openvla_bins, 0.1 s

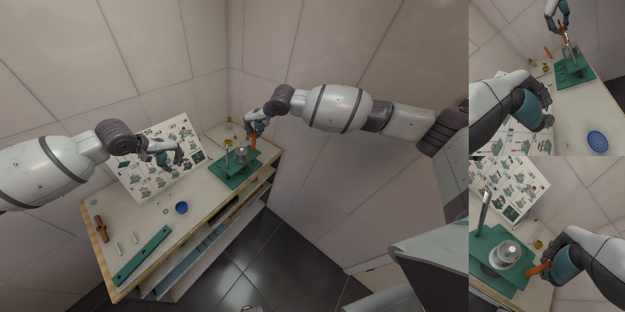R 101 -113 793, 14 58 80, -75 -47 47, 10, tips 22 41 153, 33 70 154, 8 72 154. L -261 39 670, -1 70 71, -48 62 -62, 25, tips 22 -35 153, 34 -80 155, 9 -80 155. Base. Head -15 46. Camera 1539, 0 -70 -72

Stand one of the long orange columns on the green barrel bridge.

127 128 129 128 128 128 0 128 128 128 128 128 128 128 128 128 128 128 128 128 128 128 53 128 128 128 128 128 128 128 128 128 128 128 128 128 128
